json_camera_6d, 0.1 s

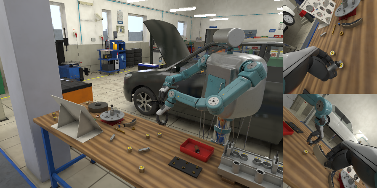R 163 61 1456, -21 98 1, -55 -11 -83, 1, tips 15 39 125, 24 55 126, 7 55 125. L 159 206 1286, 19 92 34, 96 -25 13, 19, tips 16 -27 124, 24 -62 125, 6 -62 125. Base. Camera 715, 1 -95 -31
{"right": {"position": [0.163, 0.061, 1.456], "rotation": [0.809, 0.183, -0.558, -0.547, -0.111, -0.830], "gripper": 0.001, "thumb": [0.015, 0.039, 0.125], "index": [0.024, 0.055, 0.126], "middle": [0.007, 0.055, 0.125]}, "left": {"position": [0.159, 0.206, 1.286], "rotation": [-0.202, -0.301, 0.932, 0.960, -0.250, 0.128], "gripper": 0.019, "thumb": [0.016, -0.027, 0.124], "index": [0.024, -0.062, 0.125], "middle": [0.006, -0.062, 0.125]}, "base": [0.000, 0.000, 0.000]}

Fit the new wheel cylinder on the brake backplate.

{"right": {"position": [0.166, 0.060, 1.455], "rotation": [0.809, 0.186, -0.557, -0.546, -0.113, -0.830], "gripper": 0.000, "thumb": [0.018, 0.058, 0.117], "index": [0.022, 0.046, 0.122], "middle": [0.006, 0.046, 0.120]}, "left": {"position": [0.161, 0.204, 1.285], "rotation": [-0.205, -0.304, 0.930, 0.960, -0.248, 0.130], "gripper": 0.005, "thumb": [0.016, -0.045, 0.119], "index": [0.023, -0.053, 0.122], "middle": [0.006, -0.051, 0.121]}, "base": [0.004, -0.005, 0.006]}
